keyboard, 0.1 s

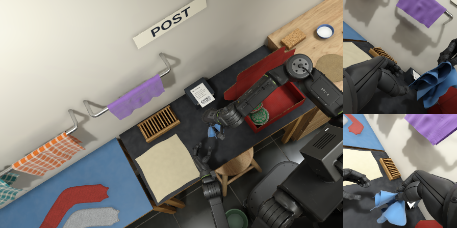R -81 1274 418, -3 100 -4, -86 0 50, 0, tips 8 35 105, 17 41 105, 4 46 107, -11 39 102, -24 40 91. L -115 1369 346, 37 18 91, 93 -1 -37, 33, tips 13 -17 104, 18 -62 105, 3 -62 105, -11 -62 102, -24 -64 92. Base. Camera 1502, -18 92 35, 98 19 0

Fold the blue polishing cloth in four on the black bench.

L> d2 w4 x3 thumb 0 -1 0 middle 0 3 0 little 0 2 0
